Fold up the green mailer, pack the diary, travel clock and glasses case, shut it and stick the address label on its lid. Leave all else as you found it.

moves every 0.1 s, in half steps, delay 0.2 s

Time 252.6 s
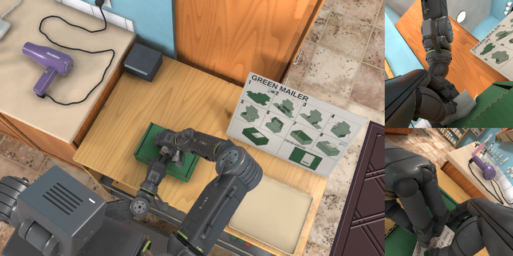C570 R479843353499600501411499546048t516508605i518569605m504568605r490569602l477571592e530744307 L481840342535556575476583450000t511464604i519457604m506455605r492464547l482465543e387821283

R506518515 Lt501500499i500497500m500497500
R506520515 Lt502502499i500495500m500495500
Rt494513498m499500500 L500498500t503504500i500494501m500494500r500500503l500502502
Rt494512498 L500496500t505504500i501495501r500502505l500501504
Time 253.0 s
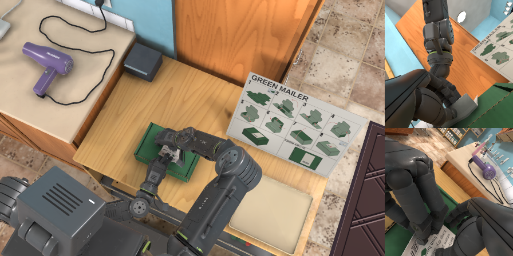C570 R479843354499600501411499546042t509513604i518569605m505566606r490569602l477571592e530744307 L481839341535556575476583450004t509470604i519455604m506452605r492464547l482465543e387821282

Rm498501500 Lt506503500i501496501r500501503
Rt494511498m498502500 L502496501t507501500r500502504l500500502
Rt494510499 Lr500501504l500500503
Rt494509499m499503500 L500498500t507499500
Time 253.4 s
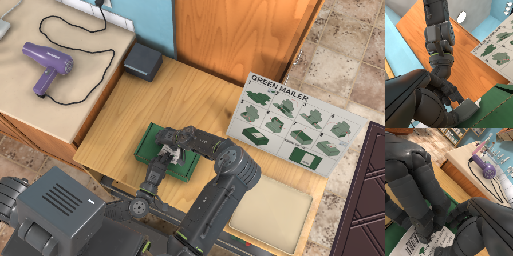C570 R480843355500600500411500546042t511513604i518569605m504566605r490569602l477571592e529744308 L481838341535555576476583450016t509476604i520449605m506447605r492465551l482466546e387821282

L496500492t507498500
Rt494508499 L491504480t507497500r500500501l500500501
Rm500503501 L484506462t506496500l501501501
Rt493507500 L478506447t506494499
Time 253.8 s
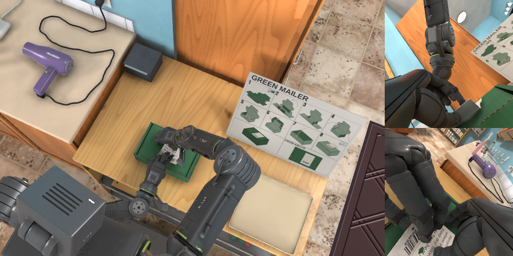C570 R480843355500600500411500546043t512513604i518569605m503568605r490569602l477571592e529744308 L481838341535556575476583450018t512478605i520448605m506447605r492466555l482467549e387820282

L472500432t505493498
L467494423t504493498
Rt490506500 L472490432t502494498
Rt491504499 Lt497500500
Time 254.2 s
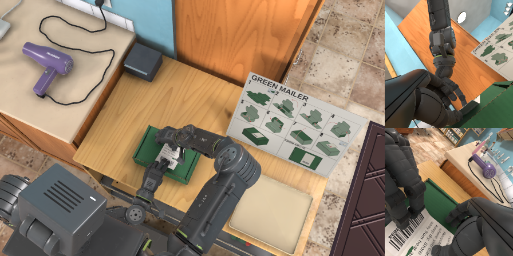C570 R480843356500600500411500546043t514513604i518569605m503569605r490569602l477571592e529743308 L478839334535555576476583450015t516475605i520448605m506447605r492466555l482468550e384820279

L495502493t496502501
R502520504t493502499m501500500
Rt493502500
Rt493501500m501500501 Lt499501500
